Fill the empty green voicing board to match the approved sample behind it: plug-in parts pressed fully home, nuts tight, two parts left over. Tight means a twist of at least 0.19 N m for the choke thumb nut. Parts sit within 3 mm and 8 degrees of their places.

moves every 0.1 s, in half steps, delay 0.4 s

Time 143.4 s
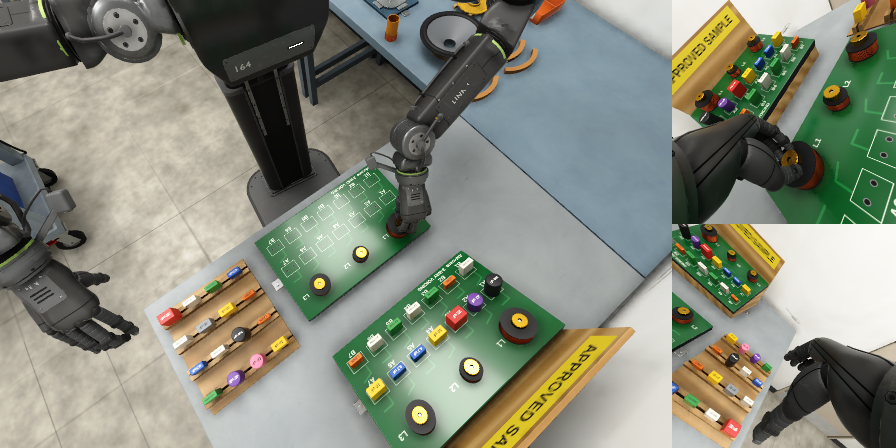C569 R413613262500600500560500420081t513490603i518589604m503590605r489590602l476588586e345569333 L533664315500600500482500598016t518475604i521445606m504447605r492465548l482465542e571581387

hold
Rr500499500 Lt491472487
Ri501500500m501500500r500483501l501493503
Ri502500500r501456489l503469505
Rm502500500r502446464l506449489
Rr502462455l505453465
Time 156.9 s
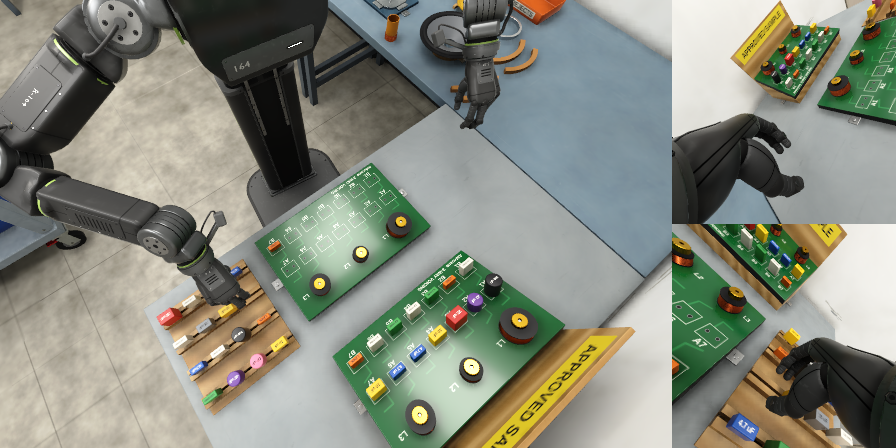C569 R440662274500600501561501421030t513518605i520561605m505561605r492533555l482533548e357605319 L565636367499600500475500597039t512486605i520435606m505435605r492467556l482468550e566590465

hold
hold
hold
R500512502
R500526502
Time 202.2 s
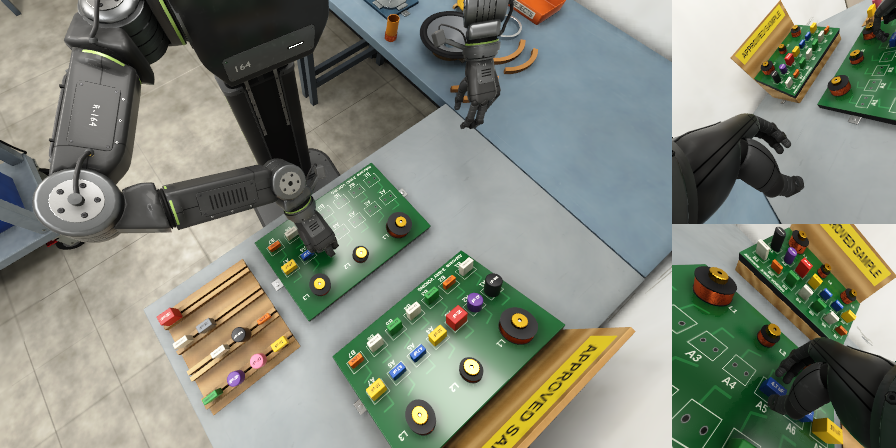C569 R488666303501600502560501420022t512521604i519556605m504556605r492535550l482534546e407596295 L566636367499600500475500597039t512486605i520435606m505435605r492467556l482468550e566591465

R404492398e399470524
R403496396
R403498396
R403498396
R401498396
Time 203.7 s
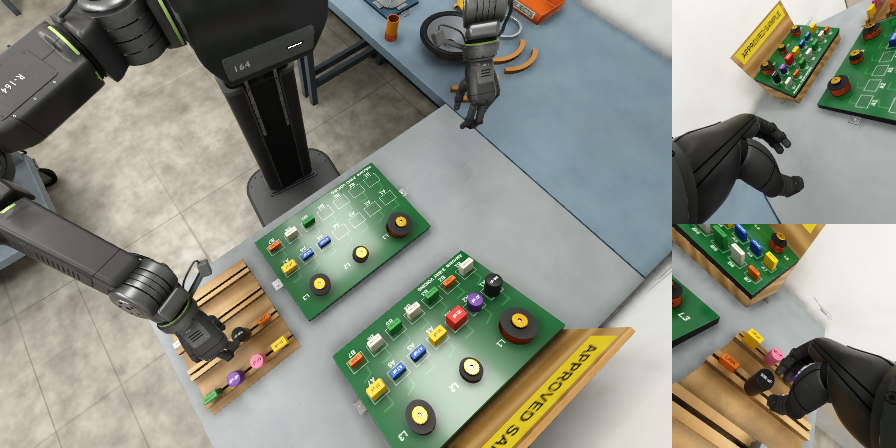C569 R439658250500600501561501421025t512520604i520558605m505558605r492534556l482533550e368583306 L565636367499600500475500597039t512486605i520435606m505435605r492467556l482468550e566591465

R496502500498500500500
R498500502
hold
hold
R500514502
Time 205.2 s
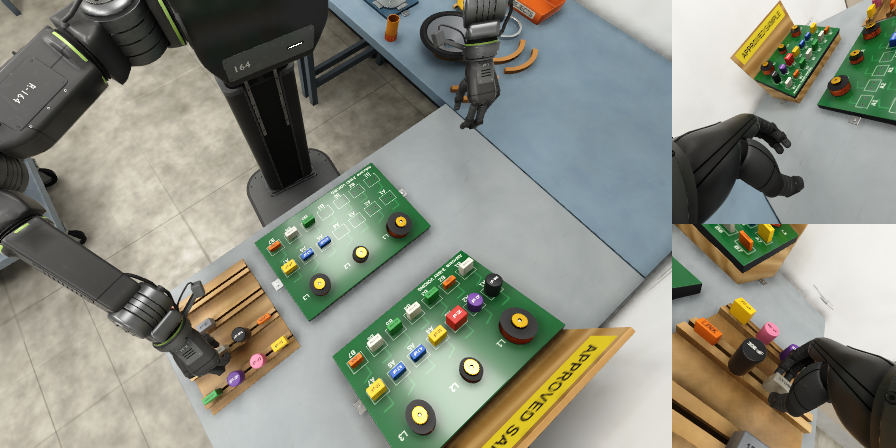C569 R433669244500600500561500421017t512524604i520554605m505553605r492534556l482533550e370587305 L565636367499600500475500597039t512486605i520435606m505435605r492467556l482468550e566591465

Rt500502499i499498499m500499499
Rt501509497i499496498m500496497r500500498l501500499
R498498502t502515495i498494497m500494496l501500498
R498486502t502516494i499493497m500493496r500500497
R498470502t502515495m500492497l501500498
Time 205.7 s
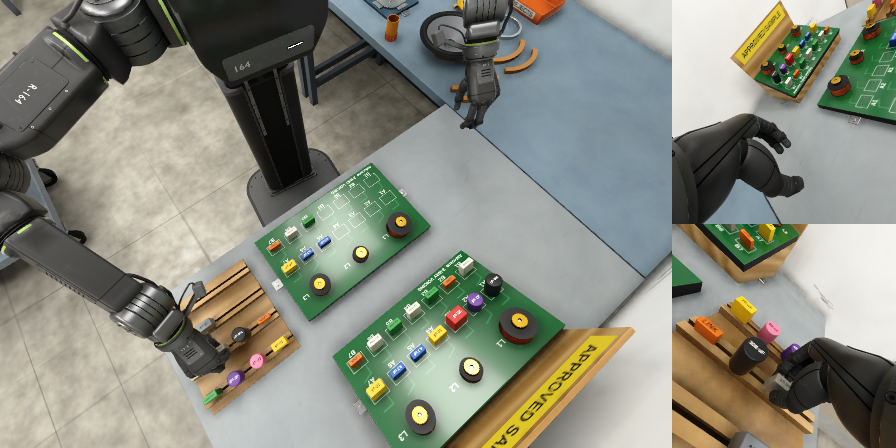C569 R434670244500600500561500421009t512526605i521548606m505548606r492534556l482533550e371587305 L565636367499600500475500597039t512486605i520435606m505435605r492467556l482468550e566591465

R500448502i498492497r500500498l501500498
R502428508t501514495r500500498
R517418529m499492496r500500498l500500498
R534416555
R554438582t501515495r500500498l500500498e486478511
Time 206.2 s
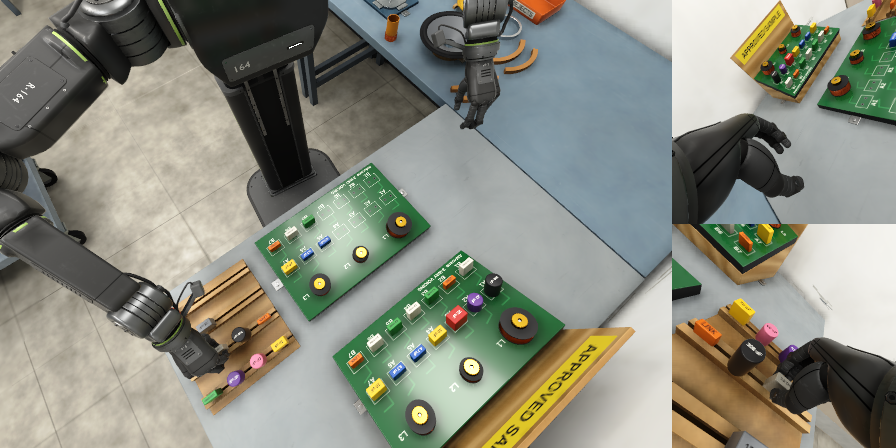C569 R433667244500600500561500421007t513528604i520548605m506548605r492534553l483533548e370587305 L565636367499600500475500597039t512486605i520435606m505435605r492467556l482468550e566591465

R566462601
R575482615
R579494621r500501498l500501499
R579498621
R579498621
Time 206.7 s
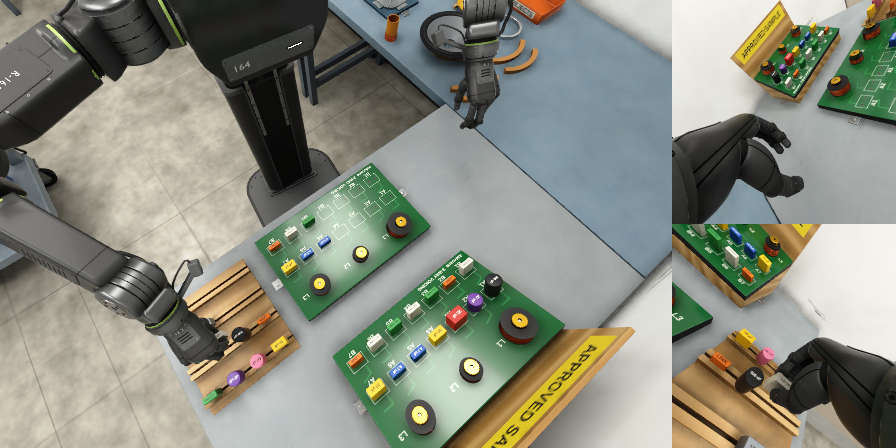C569 R439653252500600499561500421007t513528604i519548605m506547605r492534550l483533545e365583308 L565636367499600500475500597039t512486605i520435606m505435605r492467556l482468550e566591465

R579498623
R579498623e568504463
R579500623r499501499l500501499e580500459
R579500621
R577500621
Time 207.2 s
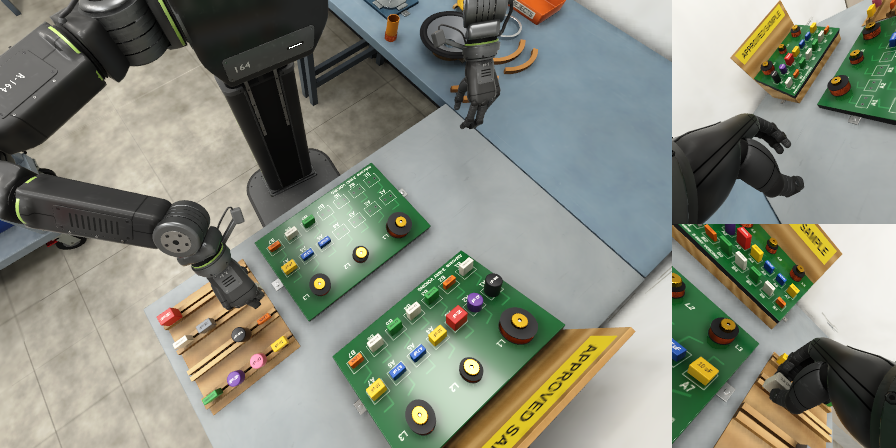C569 R455652275500600499561500421007t513528604i519548605m506547605r492534548l482534544e369583306 L565636367499600500475500597039t512486605i520435606m505435605r492467556l482468550e566591465

R577498621
R577498623502500500500e643496468
R577502621e667472479 Le500506500
R573516613i499493498r500501499e678456492
R562534599e673462509
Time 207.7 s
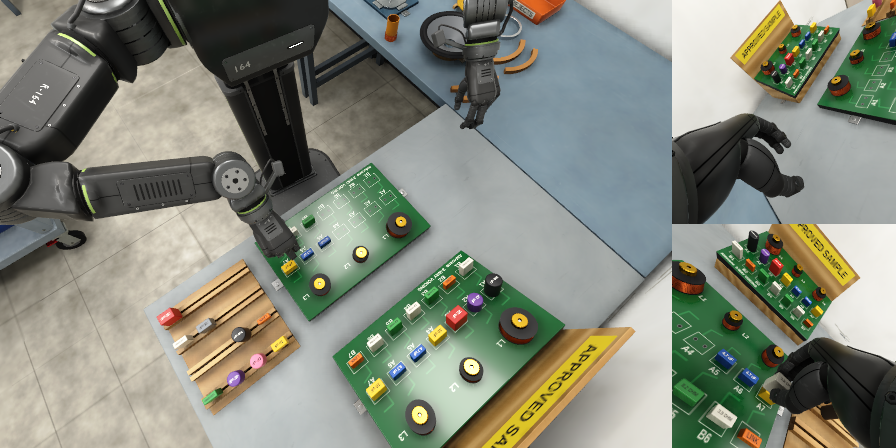C569 R469652297500600499561500420007t513528604i519548605m506547605r491535547l482535543e385584298 L565636367499600500475500597039t512486605i520435606m505435605r492467556l482468550e566591465

R541550570e637478516
R522560539e599490518
R507554518
R500542506
R498524502
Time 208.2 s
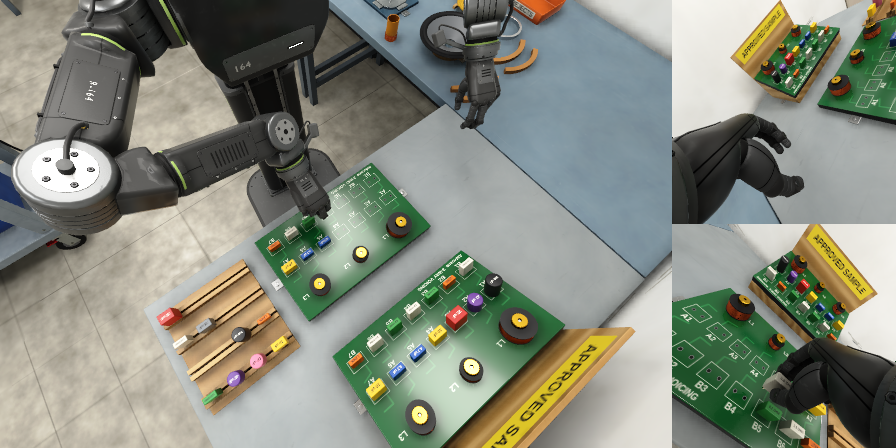C569 R486655321500600500561500420007t513528604i519548605m506547605r491536547l482535543e416580294 L566637367499600500475500597039t512486605i520435606m505435605r492467556l482468550e565591465

hold
hold
hold
R496500500
hold
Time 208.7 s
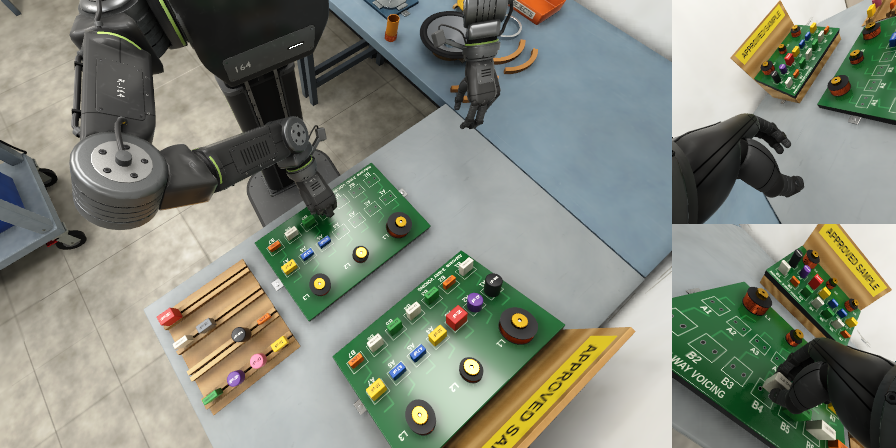C569 R488664324500600500561500420007t513528604i519548606m506547605r491536547l482535543e429580296 L566636367499600500475500597039t512486605i520435606m505435605r492467556l482468550e565592465

hold
R498502500
R498504500
R498506500
R498508500
R498510500
R498512500
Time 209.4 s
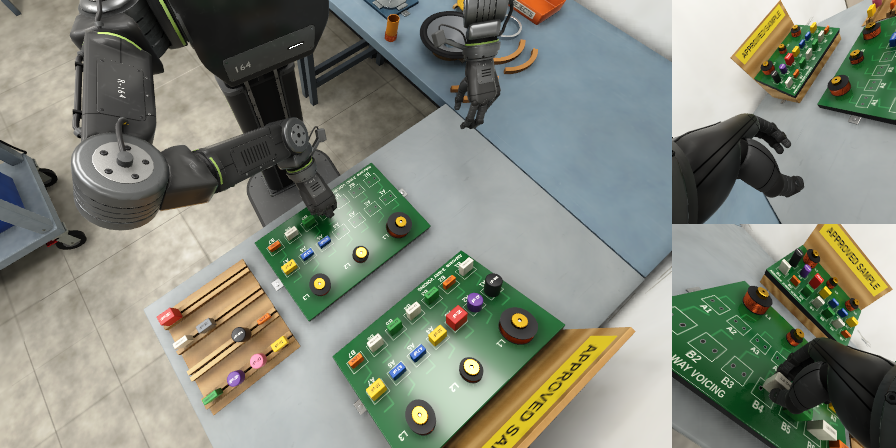C569 R488665324500600500561500420007t513528604i519548606m506547605r491536547l482535543e429581296 L566636367499600500475500597039t512486605i520435606m505435605r492467556l482468550e565592465

R498512502
R498514502
hold
hold
R496506500
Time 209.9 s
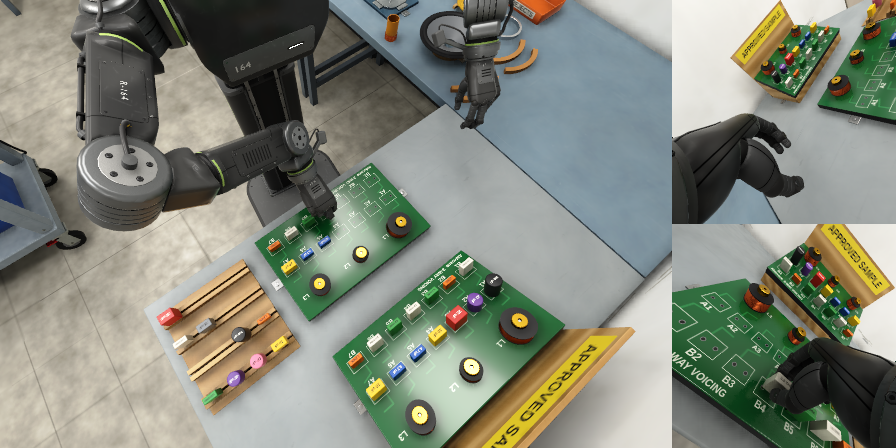C569 R488666324500600500561501420007t513528604i519548605m506548605r491536547l482535543e430582296 L566636367499600500475500597039t512486605i520435606m505435605r492467556l482468550e565592465

hold
hold
R496506500t501517494i499492497m499491496
R496510500t502523490i499489495m499488494
R496514500t502524490
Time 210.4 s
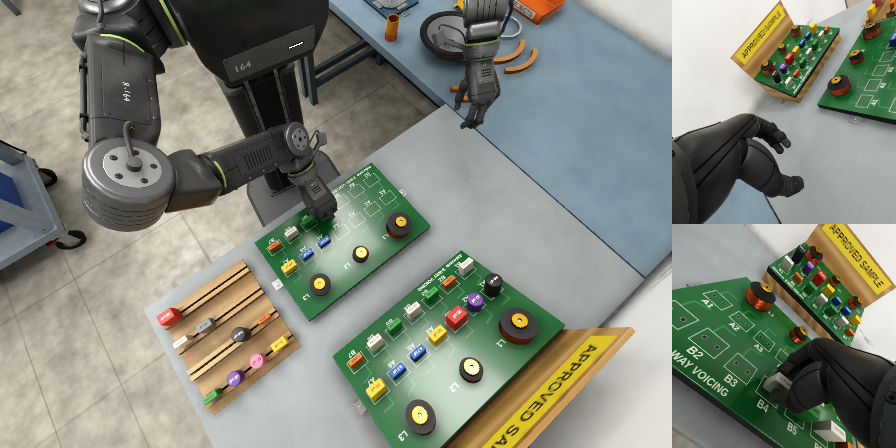C569 R488668324500600500561500421007t512528604i519548605m506547605r491536547l482535543e430583296 L566636367499600500475500597039t512486605i520435606m505435605r492467556l482468550e565592465

R496518500t502525489m499487493
R498522502i497490496
R498524502m496486493
R498520502500500500500
R496514502
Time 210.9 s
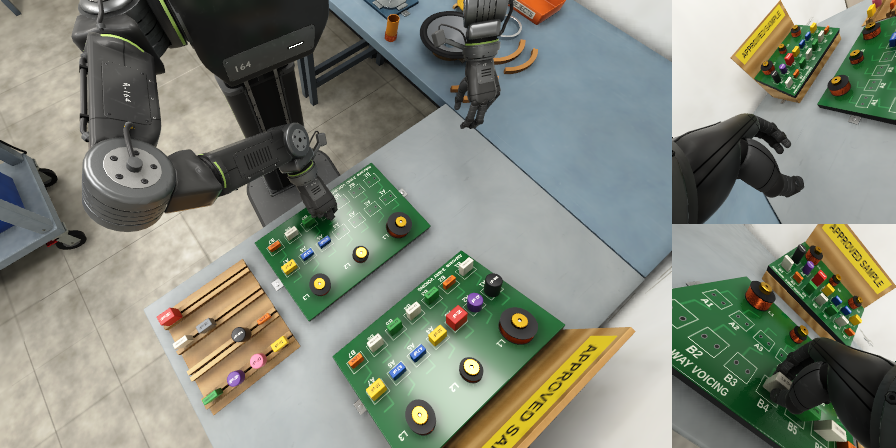C569 R488668324500600500561500420006t513528604i521547605m507547605r491536547l482535543e430584296 L566636367499600500475500597039t512486605i520435606m505435605r492467556l482468550e566592465

Rt503525489i497488495m496488495
hold
hold
R496508500
R496504500t503519493i499490497m500490496
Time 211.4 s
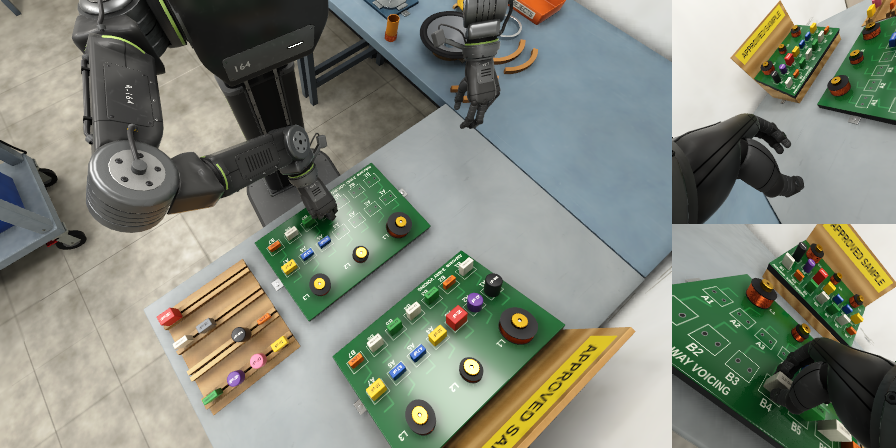C569 R488670324500600500560500420006t512528604i520547605m508547604r491536547l482535543e430585296 L565636367499600500475500597039t512486605i520435606m505435605r492467556l482468550e566592465

R496500500t501507498i500497499m500497498
R496498500t500499500i500501500m501500500
R496498500t500499500m500501500
R496496500t500498500i499502500m500502500
R496492500t500498500i500502500m500502500
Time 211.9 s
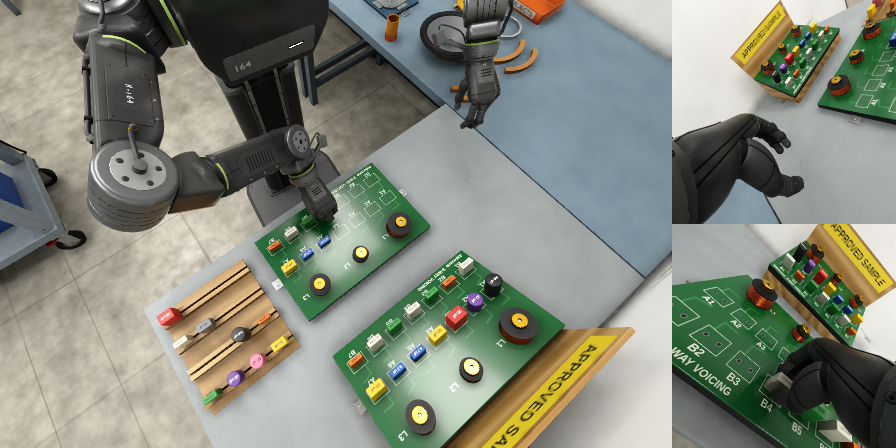C569 R488670324500600500560500420007t512528604i520547605m505547605r491536547l482535543e430585296 L566637367499600500475500597039t512486605i520435606m505435605r492467556l482468550e566592465

R496488500t500495500i500507500m500507500r500499501l500500501
R498474502m500507500l501498502
R496462498t501499500i500504500m500504500r500498505l500498504
R491450478t501495500i500506500m500506500r500499504l500499503
R484448451t501496500l500500502
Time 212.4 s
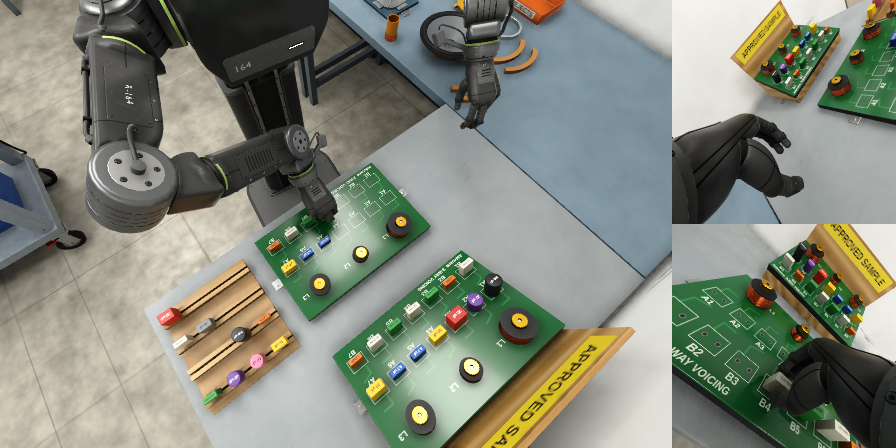C569 R488669324500600500560500420013t512525604i519550605m505550605r491536547l482535543e430585296 L566636367499600500475500597039t512486605i520435606m505435605r492467556l482468550e565592465

R472460419r500500502l500500501
R465474393l500500501
R461486380r500500502l500500501e390488493
R458494372l501500501e382518497
R456498370r500500502l501500501e378538501
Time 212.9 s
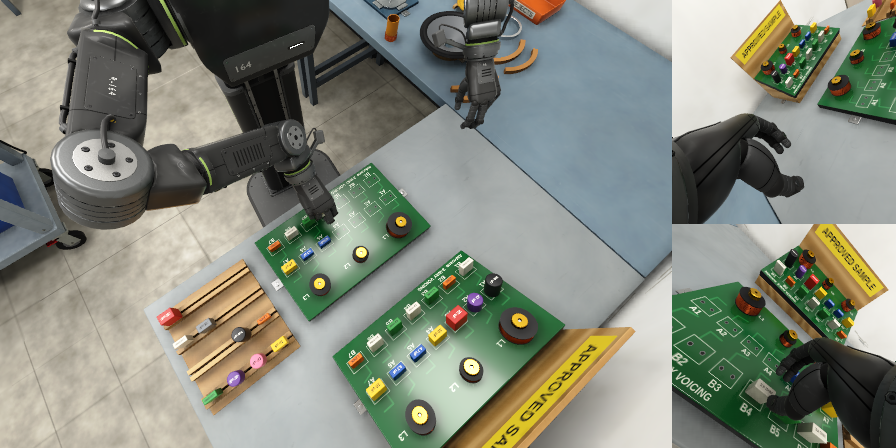C569 R487661320500600500560500420028t513519604i520559605m505559605r492534551l482533547e426579295 L566636367499600500475500597039t512486605i520435606m505435605r492467556l482468550e565592465

R456500368l501500501e396532506
R456498368r500500502l500500501e410524510
R456498368l500500502e432516511
R456498368e450508510
R456498368e468504507
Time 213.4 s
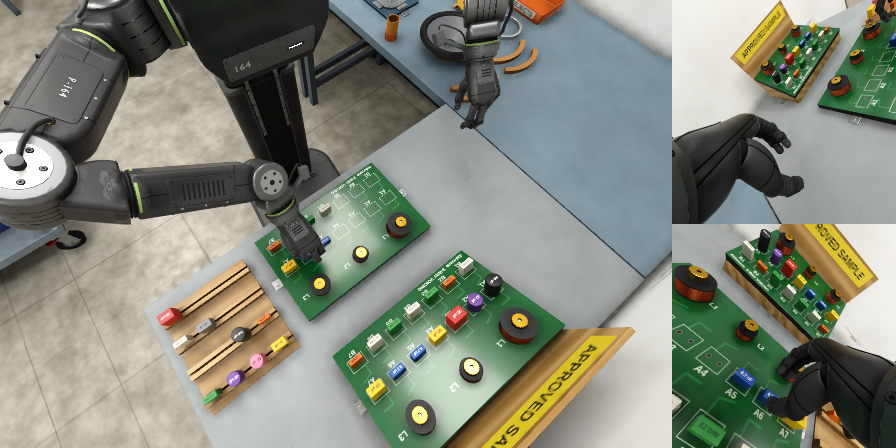C569 R480659296500600501561501420030t513518604i520560605m505560605r492534554l482533548e405577294 L566636367499600500475500597039t512486605i520435606m505435605r492467556l482468550e565592465

R456498370e474504507
R459498374e484512505 Le502500496
R463500385
R468502401
R477510429
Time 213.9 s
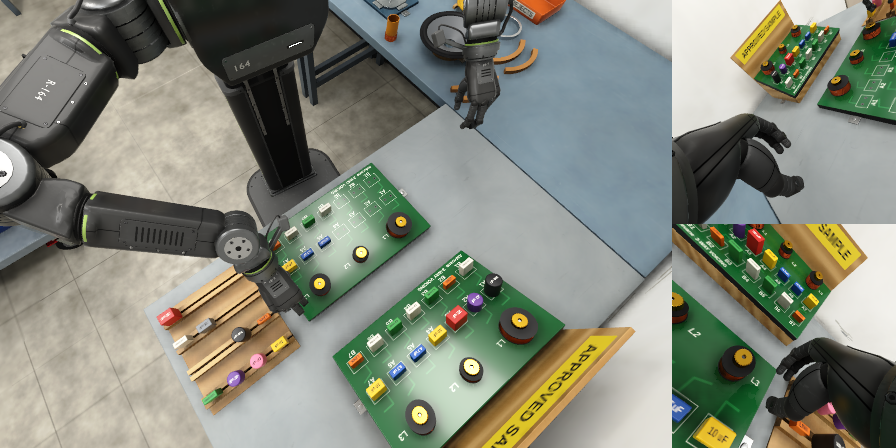C569 R471659270499600501561501421030t513518604i520560605m505560605r492534556l482533550e391580296 L565636367499600500475500597039t512486605i520435606m505435605r492467556l482468550e565591465

R484516457
R491514478
hold
R498502498
hold
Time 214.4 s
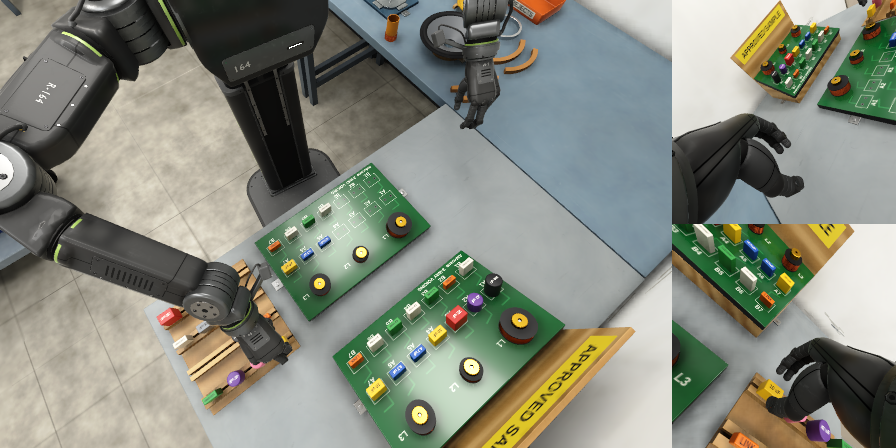C569 R465660250500600501561501420030t513518604i520560605m505560605r492534556l482533550e390581296 L565636367499600500475500597039t512486605i520435606m505435605r492467556l482468550e565591465

hold
R500512502
R500526502
R500536502
R500540500t500502501i500498500m500497500
R500534502t500504501i500495500m500495500
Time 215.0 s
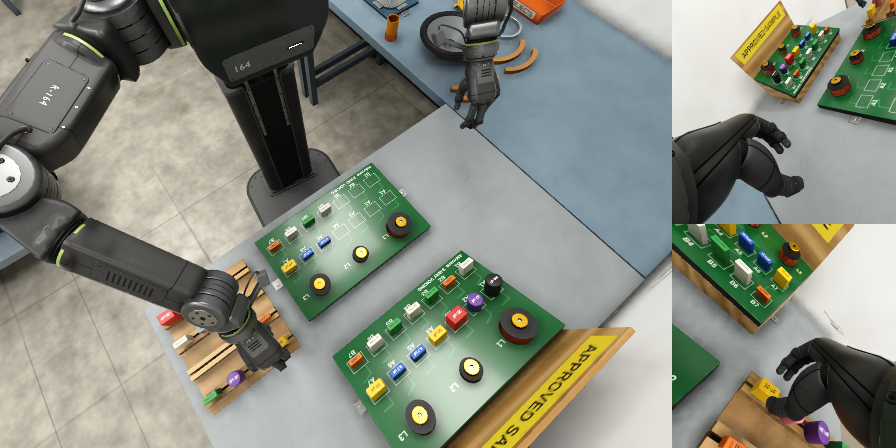C569 R464662248500600500561500420030t513518604i520560605m505560605r492534556l482533550e391582296 L565636367499600500475500597039t512486605i520435606m505435605r492467556l482468550e565591465

R500524502t500504500m500495500
R498514502t500506500i500495500m500495500
Rt500506500i500495500m500495500
Ri500495500m500495500
Rt500505500i500495500m500495500
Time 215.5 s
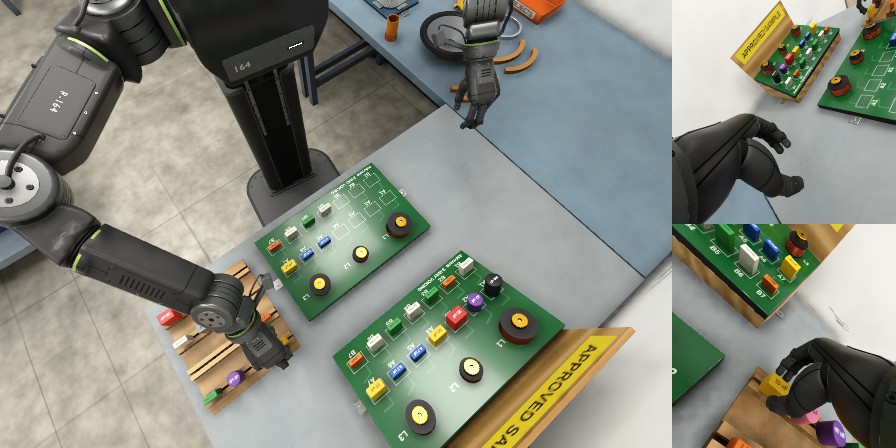C569 R465669248500600500560500420025t513520605i520557605m505557605r492534556l482533550e393586296 L565636367499600500475500597039t512486605i520435606m505435605r492467556l482468550e565591465

Rt500502499i500499500m500499499
Rt501510497i500497499m500496498r500500499l500500499
Rt501517494i499493497m500493496r500500497l500500498
R498498502t502521492i499491496m500491495l501500498
R498486502t502519493l501500498
R500472502t502519493i498491497m499490496r500500498l501501498
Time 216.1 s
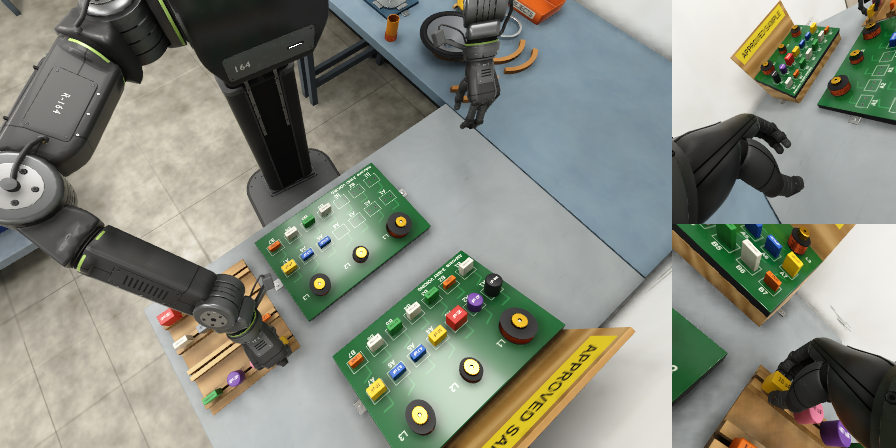C569 R465670248500600500561500420014t513525605i520552606m505552606r492534556l482533550e393587296 L565636367499600500475500597039t512486605i520435606m505435605r492467556l482468550e565591465

R500450502r500500498
R502432508r500500498l500500498
R513422529
R527422559i499490497r500500498l500500498
R542442588
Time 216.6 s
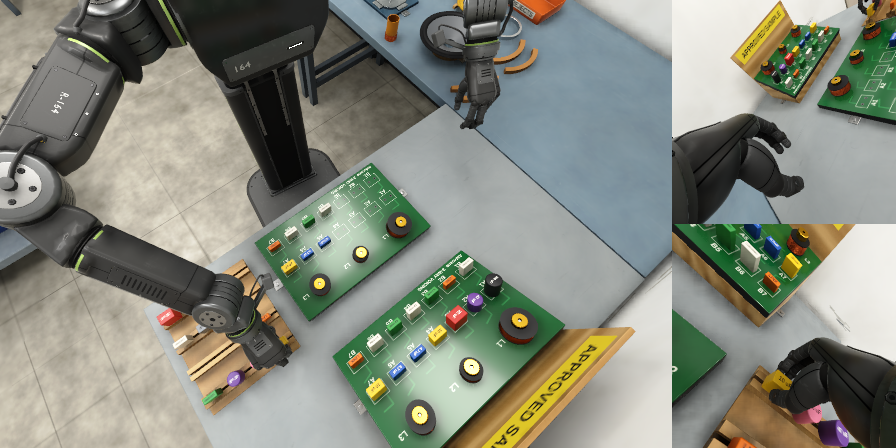C569 R465668248500600500560500420012t513527604i520551605m505551605r492534553l482533548e393586296 L565636367499600500475500597039t512486605i520435606m505435605r492467556l482468550e565591465

R551464606e514484497
R557484618t501519493m500491496r500501498l500501498e524492495
R559494622e540498490 Le502500498
R561498625e550502490
R559498626 Le502492498
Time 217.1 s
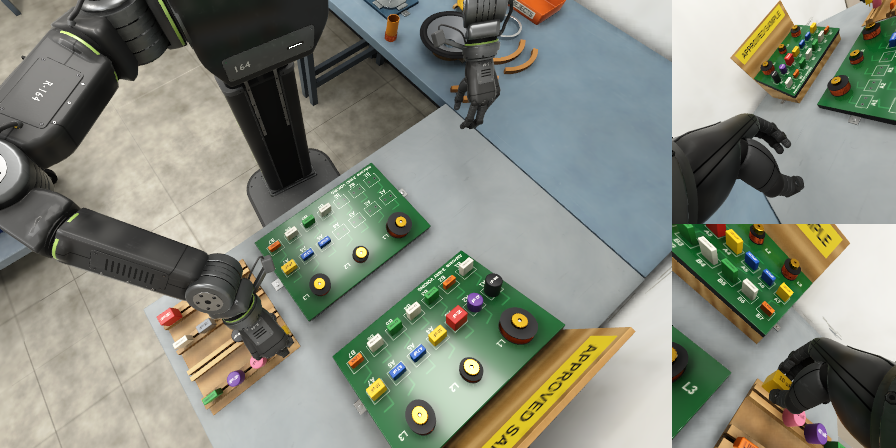C569 R468655255500600500560500420012t513527604i519552605m504551605r492534550l482534545e389580297 L565636367499600500475500597039t512486605i520435606m505435605r492467556l482468550e565591465

R559500626r500501499
R559500626
R559500624
R559502624
R557514616
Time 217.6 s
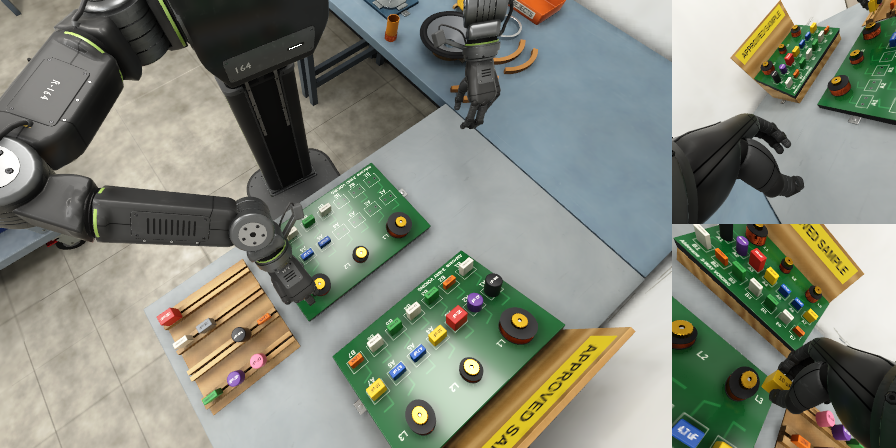C569 R480653278500600500560500420012t513527604i519551605m505551605r492535548l482535543e396579295 L566636367499600500475500597039t512486605i520435606m505435605r492467556l482468550e565592465

R549528604e598520506
R535546575e584516508
R518556545e560520509
R507552522
R500538508
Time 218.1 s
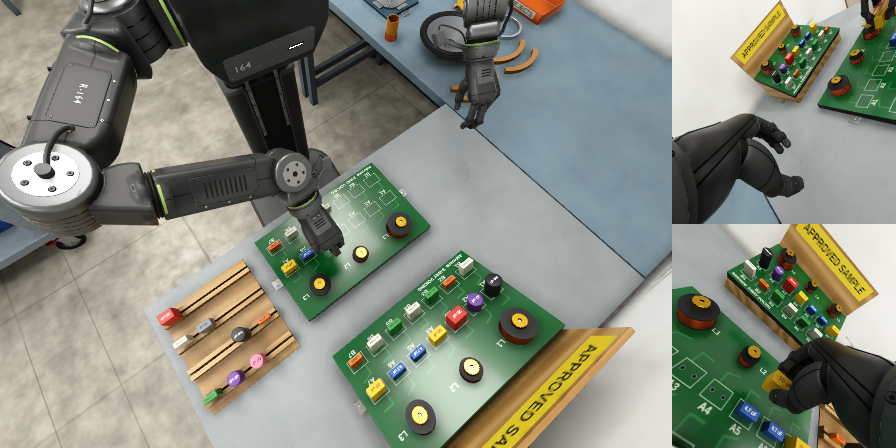C569 R493654302500600500560500420012t513527604i519551605m505551605r492536547l482535543e413582294 L566636367499600500475500597039t512486605i520435606m505435605r492467556l482468550e566591465

R498524502
hold
hold
hold
hold
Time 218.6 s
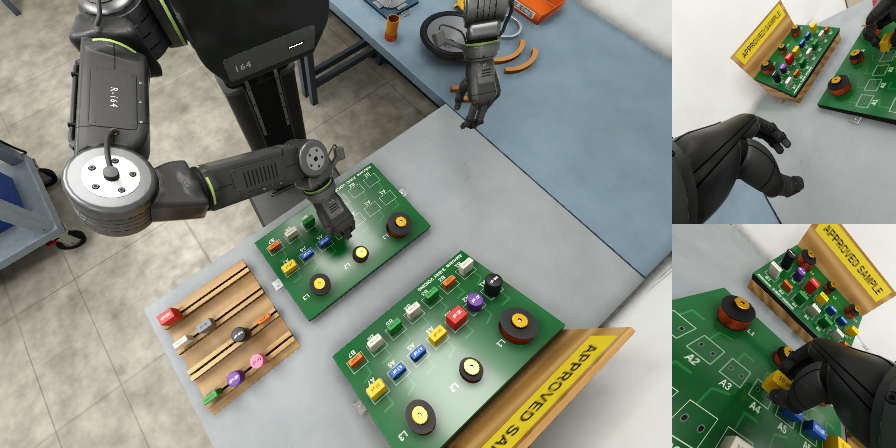C569 R498663311500600500560500420012t513527604i519551605m505551605r492536547l482535543e425586295 L566636367499600500475500597039t512486605i520435606m505435605r492467556l482468550e566591465

hold
R496500500
R498502500
R498506502
R498508502
R498510502
R496512500
R496512500
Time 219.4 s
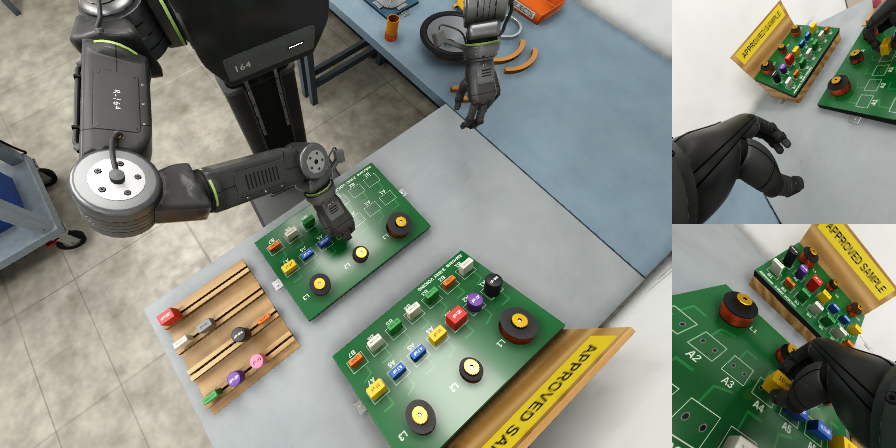C569 R497665311500600500560500420012t513527604i519551605m505551605r492536547l482535543e425587295 L566636367499600500475500597039t512486605i520435606m505435605r492467556l482468550e566591465

R496514500
hold
hold
hold
hold
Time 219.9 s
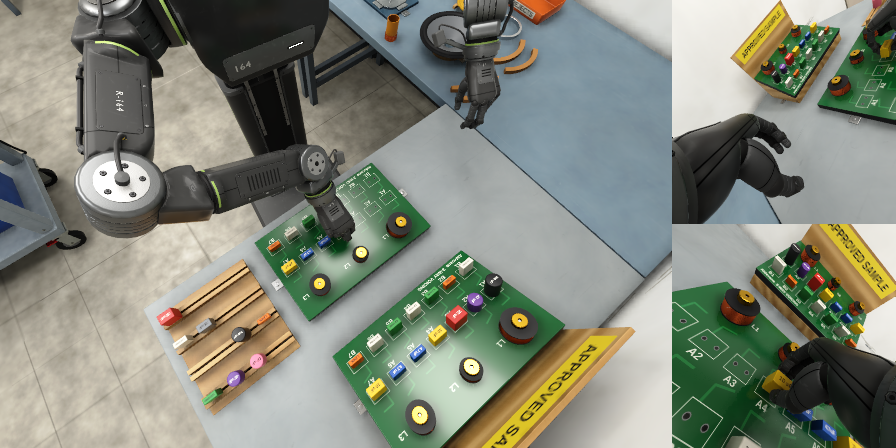C569 R498667311500600500561500420012t513527604i519551605m505551605r492536547l482535543e425588295 L566636367499600500475500597039t512486605i520435606m505435605r492467556l482468550e566591465

R496508502t502521492i499488495m500489495
R496510502t502524490i498487495m500488495
R498514502t503525489m500488494
R498518502
R496522500i498487495
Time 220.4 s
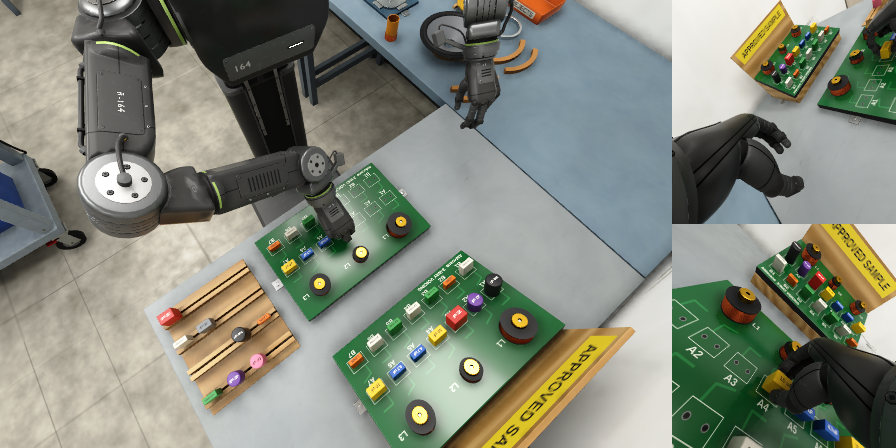C569 R498668311500600500560500420012t512527604i519551605m505551605r492536547l482535543e425589295 L566636367499600500475500597039t512486605i520435606m505435605r492467556l482468550e566591465

R496524500
R496522500
hold
hold
R498510502
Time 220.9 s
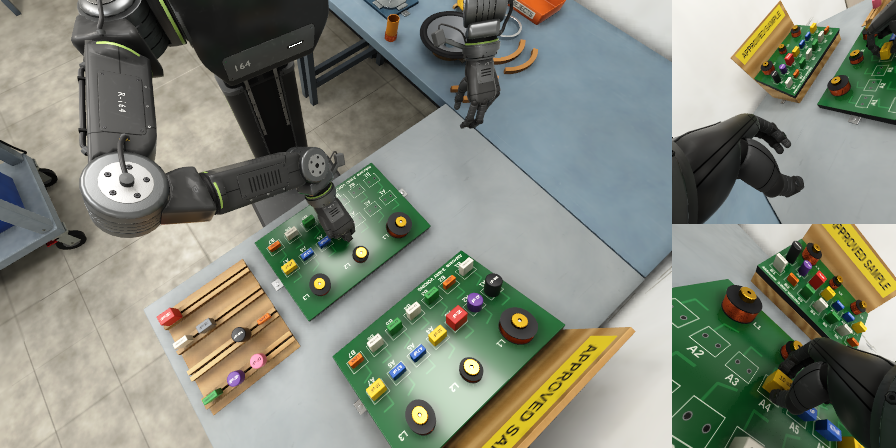C569 R498669311500600500560500420011t513527604i519551605m506551604r492536547l482535543e426590295 L565636367499600500475500597039t512486605i520435606m505435605r492467556l482468550e566591465

R496504502t502520493i499491497m499491497
R496500502t501507498i500497499m499497499
R496498502t500499500i500501500m500501500
Rt500499500i500501500
R498496502t500498500i500502500m501502500
R498494502t500498500i500502500m500502500
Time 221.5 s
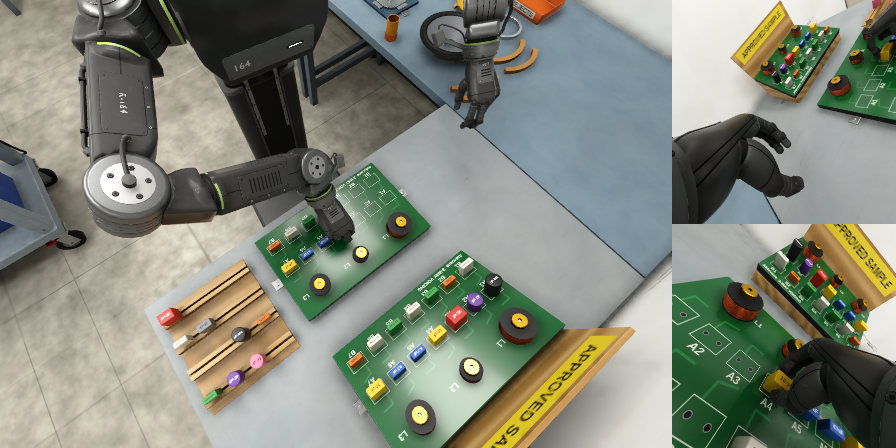C569 R498670311500600500560500420011t513527604i519550605m506550604r492536547l482535543e426590295 L566636367499600500475500597039t512486605i520435606m505435605r492467556l482468550e566591465

R498488500t500494500i500506500m500506500r500499501l500500501
R498474500t500495500r500498503l501498502
R496454500m499505500r500499505l500499504
R496428500i500502500r500499504l500499503
R498408500e490432498
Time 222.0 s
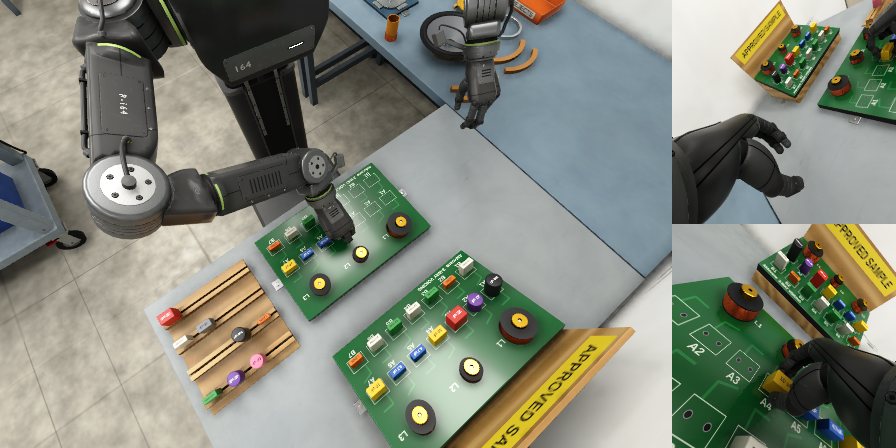C569 R498670311500600500560500420016t512524604i519553605m506553605r492536547l482535543e426590295 L566637367499600500475500597039t512486605i520435606m505435605r492467556l482468550e566591465

R498402502r500500502l500500501e494412502
R498406502l500500501e496410506
R498422502r500500502e496426508
R498442502r500500503l501500503
R498464500
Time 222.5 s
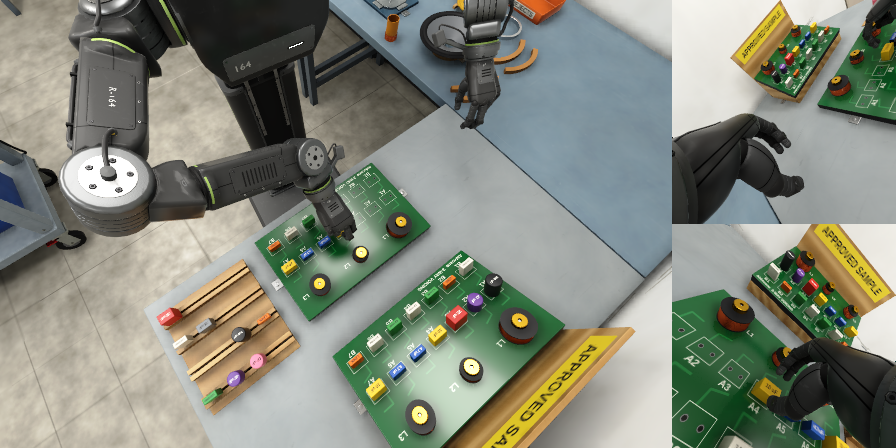C569 R497660311500600500560500420027t512519604i519559605m505559605r492534552l482533547e424583295 L566636367499600500475500597039t512486605i520435606m505435605r492467556l482468550e566591465

hold
R496492500
hold
hold
hold
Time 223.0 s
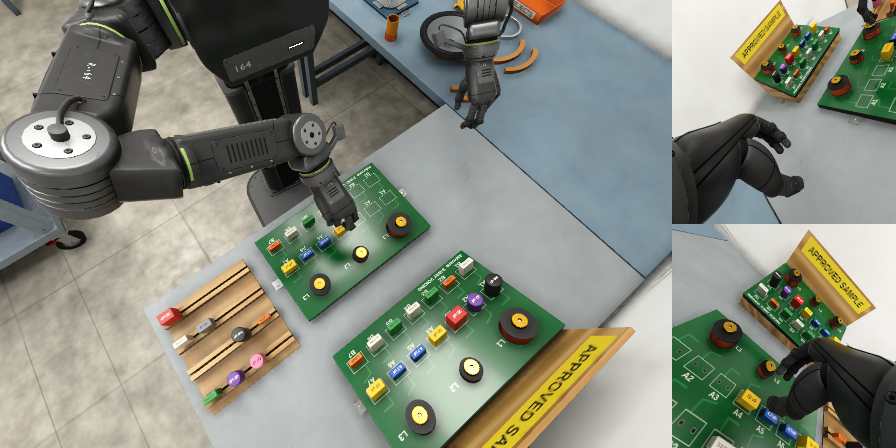C569 R498645312500600500560500420028t512519604i519559605m505560605r492534555l482533549e423570296 L566636367499600500475500597039t512486605i520435606m505435605r492467556l482468550e566591465

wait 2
R496502500502502500500
R494504502506506502500
R490510504514510501500e498500500
R484514507522518503500e494500498
R480518509532526505500e492502498
R477522513542534504500e488498499
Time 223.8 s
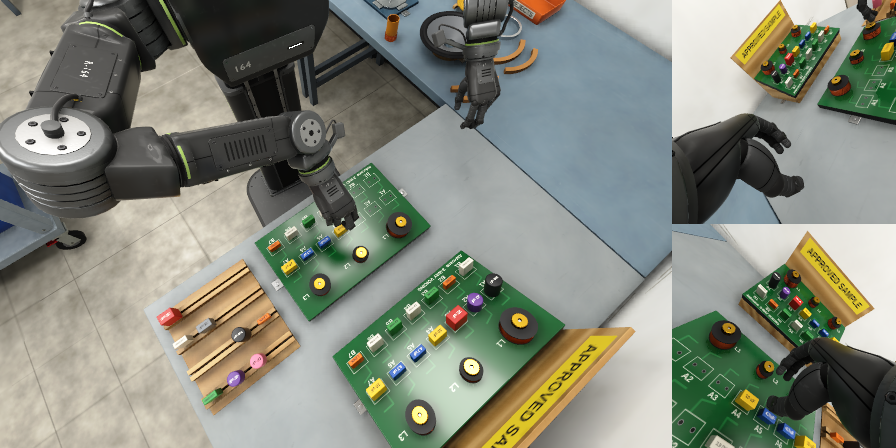C569 R497645312500600500560500420028t512519604i519559605m505560605r492534556l483533550e422570296 L566636367499600500475500597039t512486605i520435606m505435605r492467556l482468550e566591465

R475522517552544504500e480498497
R477518521562552503500e478502497
R483512525570562501500e476502497
R491502526578572499500e474500497
R503490524584584496500e470498497
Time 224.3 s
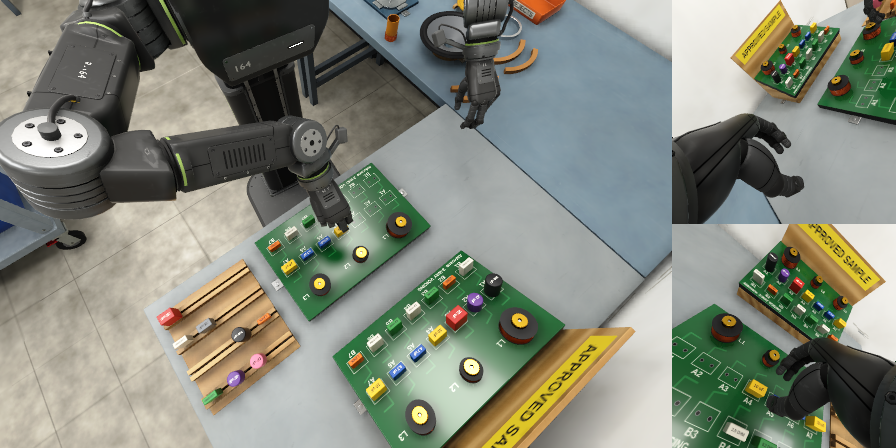C569 R495647313499599513552512415028t512519604i519559605m505560605r492534556l483533550e421570296 L566636367499600500475500597039t512486605i520435606m505435605r492467556l482468550e566591465

R519476515590596492500e468500497
R534462501596606490500e466502497
R547446478599616486500e462506498
R558434449601626484500e458506498
R564422415603636480500e460502500
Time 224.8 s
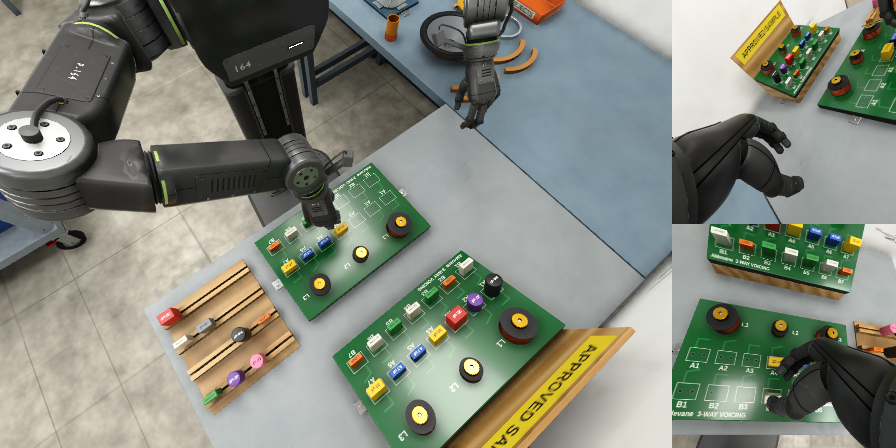C569 R493650319512584554517552416028t512519604i519559605m505560605r492534556l483533550e416570295 L566636367499600500475500597039t512486605i520435606m505435605r492467556l482468550e566591465

R561416377605644477500e458506500
R549416338607650475500e454504502
R528422303607654475500e454508502
R498432274607658473500e456510502
R461446255609660471500e454506504
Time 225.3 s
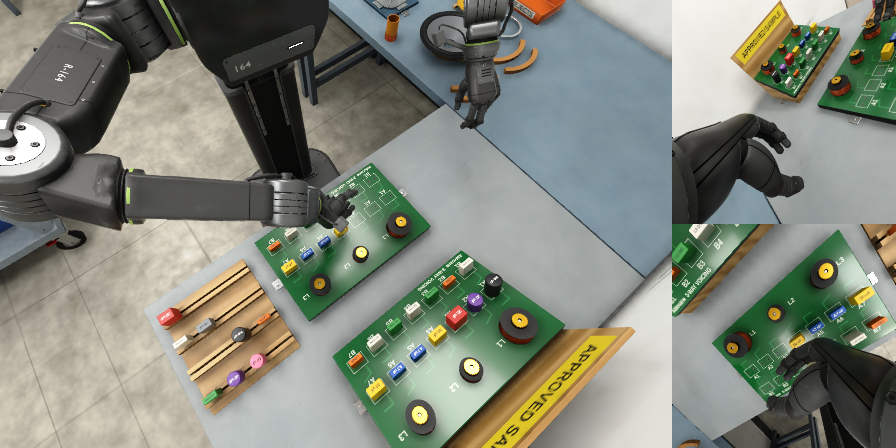C569 R504638315573532561476595479028t512519604i519559605m505560605r492534556l483533550e409570295 L566636367499600500475500597039t512486605i520435606m505435605r492467556l482468550e565591465

R423466251609660469500e454510504
R386486259609658469500e454506506
R356506276609654467500
R333522303607648467500
R321536338605642463500e458510508
